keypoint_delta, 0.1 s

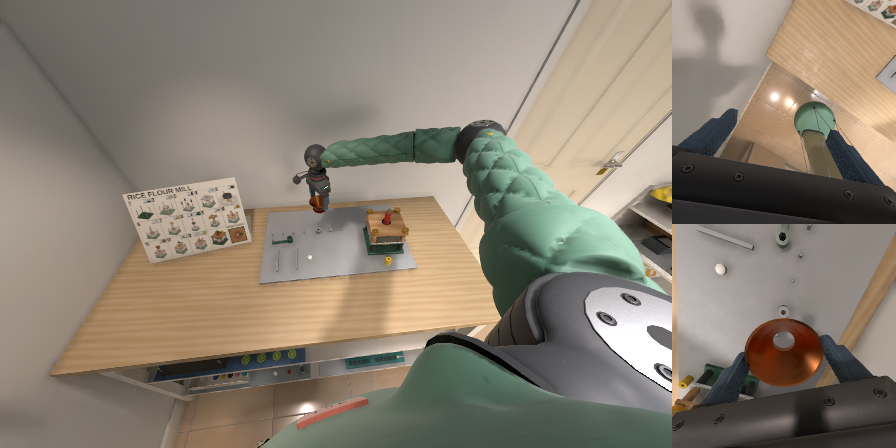R -69 611 747, 0 100 1, -60 0 80, 87. L -728 177 145, 0 100 0, 90 0 44, 110. Base. Head -26 45. Camera 810, 0 71 71, 100 -1 0

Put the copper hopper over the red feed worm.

R547480491495500506506501490 L500500500
